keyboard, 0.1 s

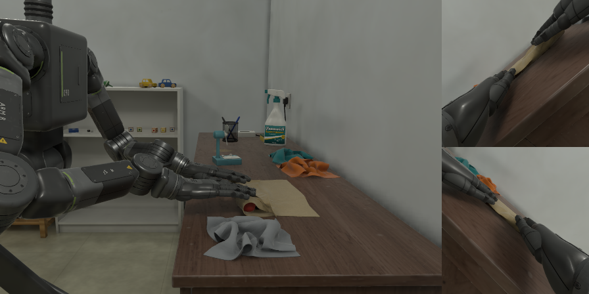R -3 329 825, 43 89 15, 84 -45 28, 30, tips 56 104 74, 27 143 97, 4 154 102, -18 145 98, -40 123 85. L -4 346 1004, 45 89 -7, -88 46 14, 30, tips 56 -104 74, 27 -144 97, 4 -154 102, -18 -145 98, -40 -123 86. Base. Camera 1108, 0 18 98, 100 -1 0

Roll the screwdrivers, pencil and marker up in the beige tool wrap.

R> f1 L> f1 x1
